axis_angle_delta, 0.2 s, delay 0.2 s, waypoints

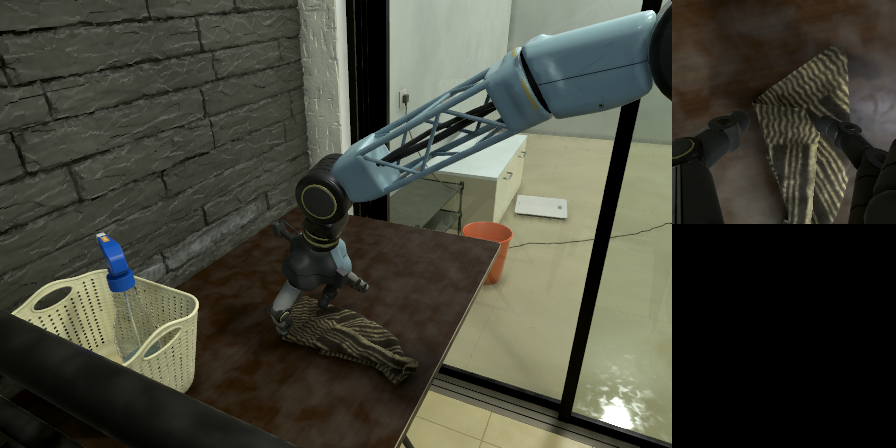R 1058 -26 779, 31 -9 -95, -24 -97 2, 75, tips 0 -50 176, 30 125 157, 0 48 178, -30 125 157. Camera 632 565 1299, 46 -78 -43, -87 -49 -5

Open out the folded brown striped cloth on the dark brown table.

position: 0.0 -0.1 -2.1; rotation: -0.71 0.16 0.69 0.1; gripper: 7.6; thumb: 0.0 -0.1 0.0; index: 0.0 0.0 0.1; middle: 0.0 0.0 0.0; ring: 0.0 0.0 0.0
